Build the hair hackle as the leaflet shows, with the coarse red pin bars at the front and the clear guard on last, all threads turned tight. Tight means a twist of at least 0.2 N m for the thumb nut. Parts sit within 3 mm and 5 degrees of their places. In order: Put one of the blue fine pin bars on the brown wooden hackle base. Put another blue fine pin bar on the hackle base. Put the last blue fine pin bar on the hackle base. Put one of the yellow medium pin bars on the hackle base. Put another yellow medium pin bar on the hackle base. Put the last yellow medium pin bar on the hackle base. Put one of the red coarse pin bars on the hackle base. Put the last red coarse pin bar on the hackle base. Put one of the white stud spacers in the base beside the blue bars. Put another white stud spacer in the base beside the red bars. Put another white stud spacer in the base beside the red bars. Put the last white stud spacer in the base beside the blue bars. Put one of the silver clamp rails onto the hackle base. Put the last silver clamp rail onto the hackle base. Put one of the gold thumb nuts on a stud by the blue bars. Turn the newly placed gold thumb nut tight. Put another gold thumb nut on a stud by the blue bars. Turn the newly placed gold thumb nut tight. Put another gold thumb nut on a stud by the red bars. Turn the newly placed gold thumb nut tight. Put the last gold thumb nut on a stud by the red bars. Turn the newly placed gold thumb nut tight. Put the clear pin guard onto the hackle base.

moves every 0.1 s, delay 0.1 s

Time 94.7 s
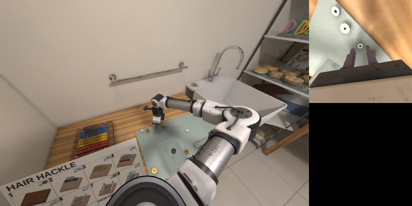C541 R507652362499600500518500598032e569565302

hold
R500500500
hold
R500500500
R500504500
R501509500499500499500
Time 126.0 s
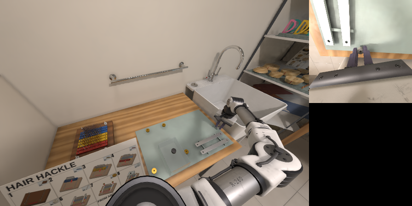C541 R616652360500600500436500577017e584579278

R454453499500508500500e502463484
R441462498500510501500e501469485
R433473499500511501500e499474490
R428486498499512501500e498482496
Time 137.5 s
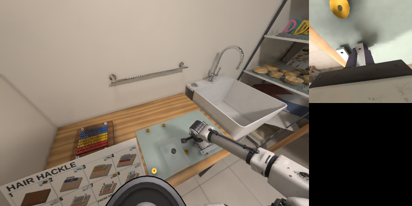C541 R573659331531594514460500592021e589565248

R499493500
R497484500
R489471500
R477461501e494474506
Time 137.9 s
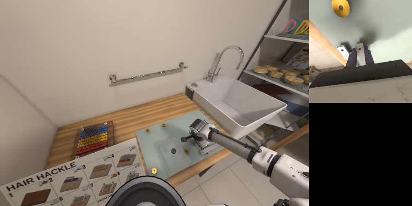C541 R572655331531594514460499592021e588563248

R461459503e494474514
R448464505e493478526
R439475507e493487539
R435484508e491493550
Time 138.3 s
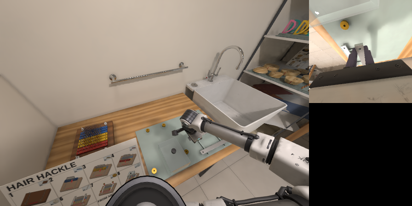C541 R556640332531594514460499592021e586554253

R433492509e488498558
R432497510e483503564
R432499511e477505568
R432500512500501500500e470507570
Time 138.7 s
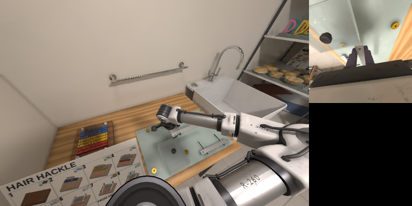C541 R529636336532594514461500592021e581552275

R433500513500508500500e464508570
R434500513500515500500e455510569
R435500514500523500500e450510564
R435500514500529500500e445512558
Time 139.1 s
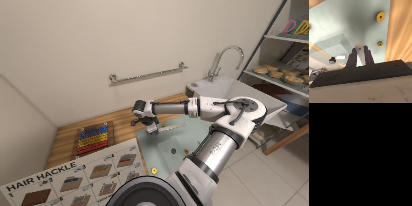C541 R502637341533594509474500597021e567556303

R435500514500532501500e443513550
R435499515500532500500e442514543
R436499516500532500500e442513536
R436500517500532500500e442513530
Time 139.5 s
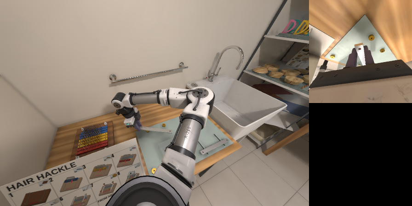C541 R473637348534594491523500597021e538563327

R436500519501532500500e443512524
R436500520501532500500e443512519
R436501521501532501500e443513515
R436502522500532501500e442513511
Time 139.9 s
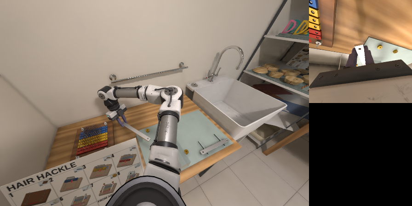C541 R450637354528594479559500581021e520566334

R437503524500532501500e442514507
R439506524501531500500e441514503
R448509522501527500500e449513499
R460512517501521500500
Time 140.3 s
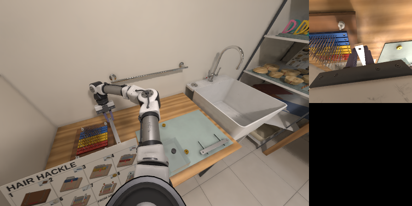C541 R425638363517594469588500548021e496572337

R477513511501512501500
R491513506501505501500
R499508503
R501503501500500500500
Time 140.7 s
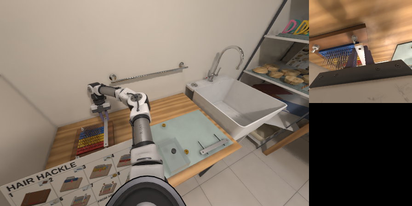C541 R417643367512594468594500534021e485576336

hold
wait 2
R495502498
R490504495499500500500
R490507495
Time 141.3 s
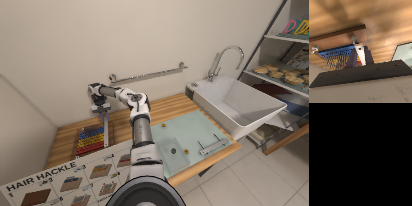C541 R416644367512594468594500534021e484577336

R494509497
R497509499
R499509499
R500511500
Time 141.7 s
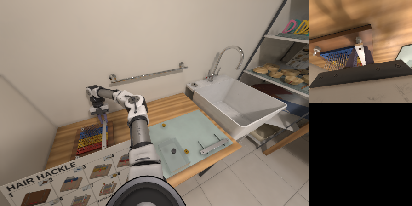C541 R413647365512594468594500534021e481579336

R500514500
R500513500
R500509500
Re498499500
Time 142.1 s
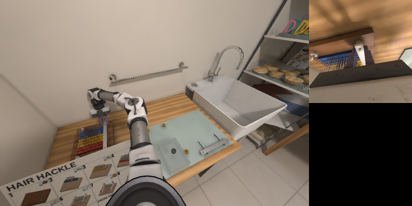C541 R413652365512594468594500534021e481582335

R500502500
hold
hold
hold
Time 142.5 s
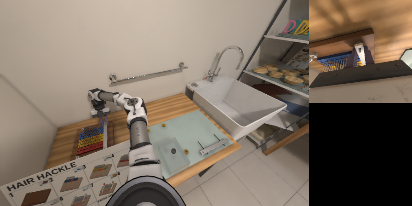C541 R413653365512594467594500534021e480582336

R500502500500500500510
R500502500500500500508
hold
hold
R500496500
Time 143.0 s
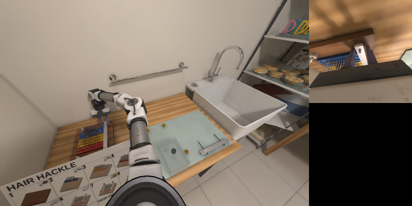C541 R413654365512594467594500534031e480582335

R500489500
R503481499
R508476497
R520475492501500500507
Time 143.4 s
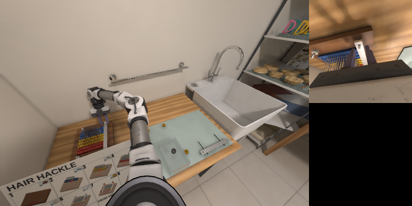C541 R414649365512594467594500534029e481581336

R536480484e549483505
R551486479e562483503
R560491476499500500500e568485498
R564494476e571489492
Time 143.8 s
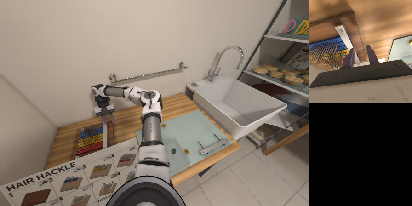C541 R429641359512594469594500534036e499574337

R566497476e569490487
R566499477e566491482
R566501478e562493478
R566501480e559493474
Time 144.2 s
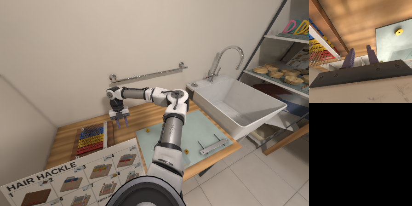C541 R455640349511594468594500534036e526569333

R567500481
R567500482
R567501483e553495461
R567501485500504499500e551493456
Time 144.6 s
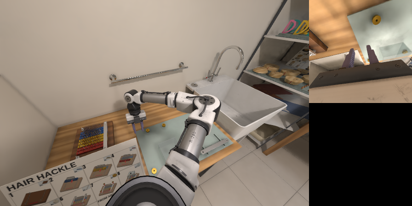C541 R481640342511594468594501534036e550567321

R567500486501511500500e550492449
R567500487502518500500e546494445
R566500489502522500500e541494442
R566500491502523500500e536495440
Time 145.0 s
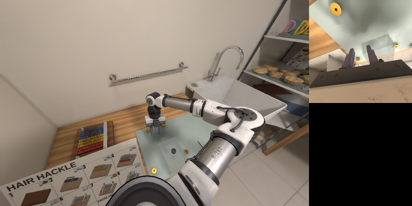C541 R508640336505595469598500518036e570565301

R566500492502524500500e529496442
R567500493502524499500e523496445
R566501494503524499500e517496449
R566501496503523499500e513497453
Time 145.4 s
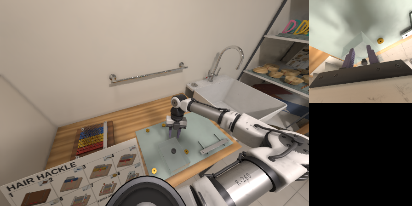C541 R538640333494596472598500480036e584563273

R567500497503523499500
R568500499502524499500
R568500500502524499500e505503471
R567500502502523498500e503502479
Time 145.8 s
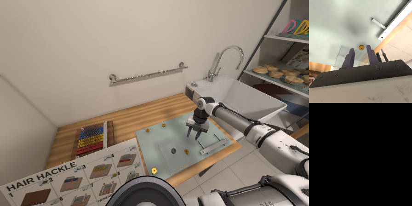C541 R562640332488597478588501453036e587563261

R567500503502523497500e501500486
R567502504502523498500e501504492
R568503505502523498500e501507498
R567506506502523497500e501509504
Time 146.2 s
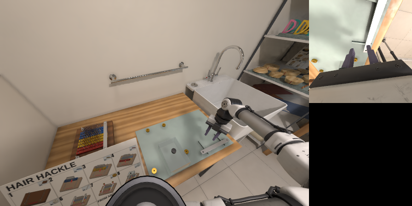C541 R589640333484598485569501427036e588564254

R566511507502522497500e501514512
R558517508501519497500e500517517
R546522507501515498500e499518517
R529522505501510498500
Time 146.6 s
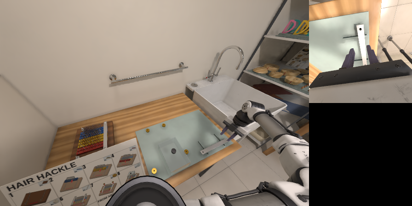C541 R614646336483598491545500411036e588570258

R514519503500505499500
R503513502
hold
hold
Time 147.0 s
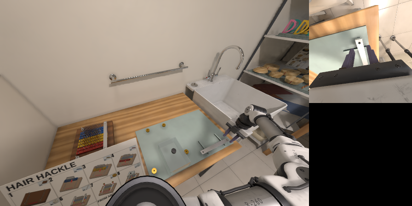C541 R619652336483598493539500408036e588575262

hold
R499505500
R499510500
R499514500
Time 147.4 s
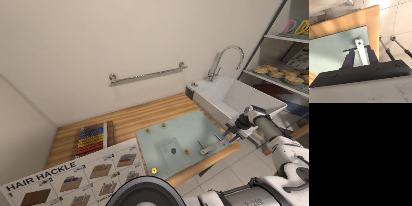C541 R619653336484598493539500408036e588575262

R500514501
R500512500
R500509500501500499464
R500505500
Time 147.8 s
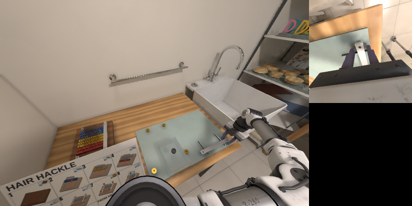C541 R619658336484598493539500408036e588578263

hold
hold
hold
hold
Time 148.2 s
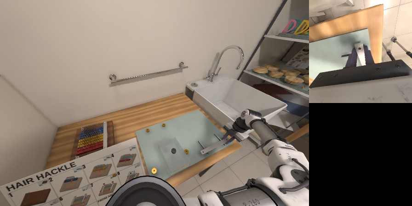C541 R619659337485599494539500408022e588579262

R500499500
R500493500
R498484500
R491470501e501481496
R481460503e500473492
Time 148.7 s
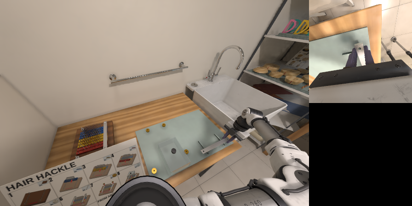C541 R618655336485599494539500408021e588578261

R464454507e499468490
R447456509499500501500e498470490
R433466511e497474493
R426479512e497481499
